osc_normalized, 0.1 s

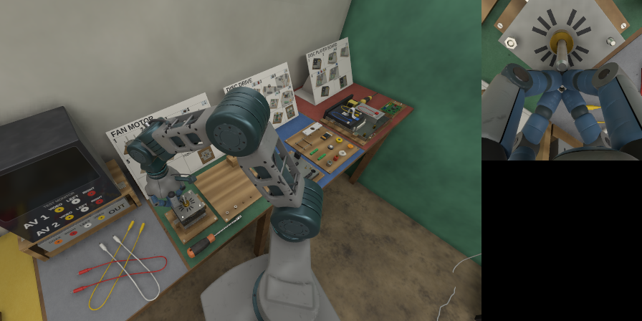R 460 216 918, 0 0 -100, -31 95 0, 6, tips 0 -12 157, 13 0 157, 0 13 157, -13 0 157. Base. Camera 13 134 1562, 62 -24 -75, -37 -93 0

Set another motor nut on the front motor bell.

[0.000, 0.000, 0.000, 0.000, 0.000, 0.000, 0.90, 0.000, -0.019, 0.000, 0.019, 0.000, 0.000, 0.000, 0.013, -0.006, -0.019, 0.000, 0.000, 0.000, 0.000, 0.000]
